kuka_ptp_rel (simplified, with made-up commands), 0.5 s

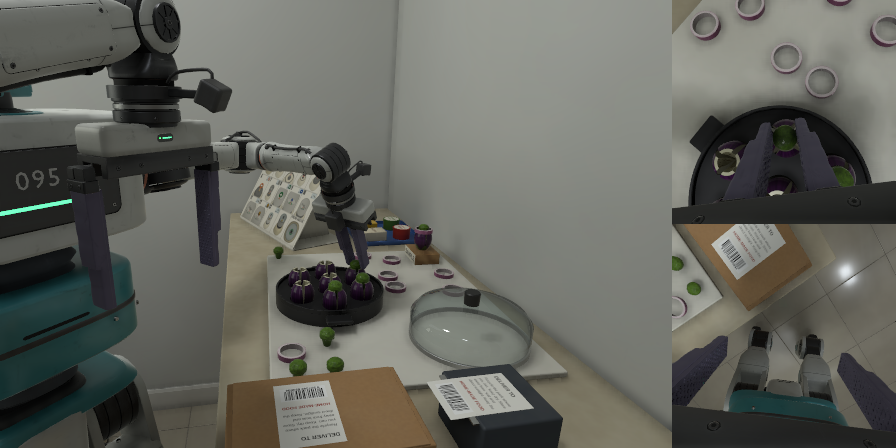R joints 109 5 -74 101 -67 102 -79, 302 41 257, 0 0 -100, 0 -100 0, 128. L joints 103 112 -102 127 62 -98 -82, 259 585 93, 3 42 -90, 100 -8 -1, 27. Torso joints 373. Base. Camera 707 -259 455, -49 82 -28, 85 52 2

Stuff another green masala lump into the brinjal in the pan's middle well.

L: PTP_REL {A1 0.05, A2 -0.02, A3 0.69, A4 0.03, A5 0.39, A6 -0.54, A7 -0.24}
L: GRIP(42.0)
